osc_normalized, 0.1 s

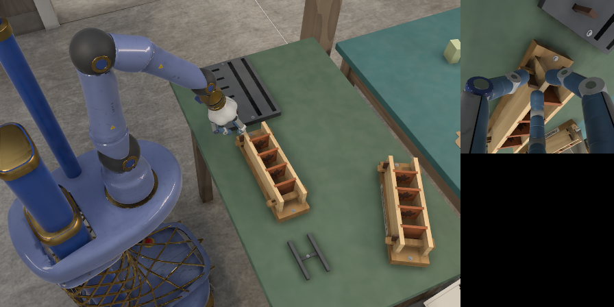R 411 -46 105, 35 -8 -93, 90 -23 36, 23, tips 0 -20 147, 17 10 147, -17 10 147. Base. Camera -102 -747 1153, 34 48 -81, 81 -59 -1

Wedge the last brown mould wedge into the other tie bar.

[0.090, 0.127, -0.018, 0.006, 0.028, -0.010, 0.63, 0.000, 0.000, 0.000, 0.000, 0.000, 0.000, 0.000, 0.000, 0.000, 0.000, 0.000, 0.000]
